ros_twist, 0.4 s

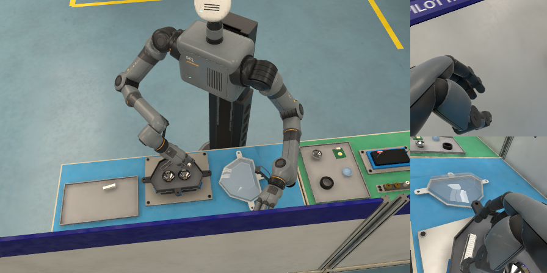R 373 35 988, -36 1 -93, 14 99 -4, 43, tips 17 6 123, 27 86 125, 6 44 74, -13 40 66. L 508 450 1109, 78 7 -62, -62 -5 -78, 31, tips 17 -23 123, 26 -71 125, 6 -70 124, -13 -40 67. Base. Camera 992 561 2322, -47 -31 -82, -53 85 -2

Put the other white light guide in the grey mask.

right_twist: {linear: {x: 0.000, y: 0.000, z: 0.010}, angular: {x: 0.00, y: 0.00, z: 0.00}}
right_gripper: {position: 0.043}
right_thumb: {thumb_x: 0.000, thumb_y: 0.000, thumb_z: 0.000}
right_index: {index_x: 0.000, index_y: 0.000, index_z: 0.000}
right_middle: {middle_x: 0.000, middle_y: 0.000, middle_z: 0.000}
right_ring: {ring_x: 0.000, ring_y: 0.000, ring_z: 0.000}
left_twist: {linear: {x: 0.000, y: 0.000, z: 0.000}, angular: {x: 0.00, y: 0.00, z: 0.00}}
left_gripper: {position: 0.031}
left_thumb: {thumb_x: 0.000, thumb_y: 0.000, thumb_z: 0.000}
left_index: {index_x: 0.000, index_y: 0.000, index_z: 0.000}
left_middle: {middle_x: 0.000, middle_y: 0.000, middle_z: 0.000}
left_ring: {ring_x: 0.000, ring_y: 0.000, ring_z: 0.000}
cmd_vel: {linear: {x: 0.000, y: 0.000}, angular: {z: 0.002}}
